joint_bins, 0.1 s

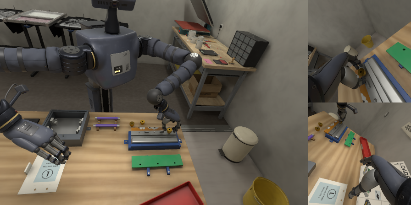R joints 80 116 -76 118 119 -62 -39, 329 -461 196, 0 0 -100, 80 60 0, 96, tips 15 -12 123, 21 106 124, 4 106 125, -13 107 122, -28 104 102. L joints 92 9 -108 102 65 -102 141, 486 25 70, 1 0 -100, -68 -73 0, 32, tips 15 -24 124, 23 -71 125, 6 -70 124, -10 -42 58, -22 -41 52. Torso joints 708. Base. Camera 733 -495 670, -46 64 -61, 74 66 13

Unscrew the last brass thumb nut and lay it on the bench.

128 128 128 128 128 128 128 255 128 128 128 128 128 128 128 128 128 128 128 128 128 128 128 133 139 120 142 111 154 99 89 128 129 129 128 128 128 128 128 128 128 127 130 127 127 127 129 128 128 128
